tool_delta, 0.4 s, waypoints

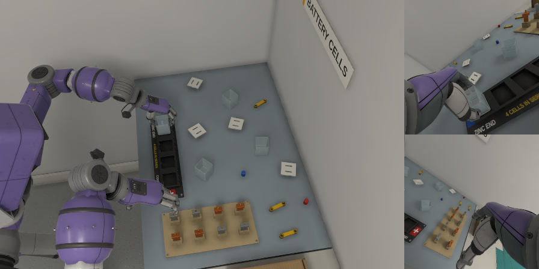R -164 889 413, 0 100 0, 99 0 10, 96, tips 15 -12 123, 21 106 124, 4 106 125, -13 107 122. L -190 1105 842, 2 100 1, -99 2 -15, 43, tips 16 -17 124, 23 -75 125, 6 -75 125, -10 -42 56. Base. Camera 1179, -3 82 58, 100 4 0

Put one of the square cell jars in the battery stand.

R500500500 L500500507500500500485t501482496i499510498m500510497r500500501
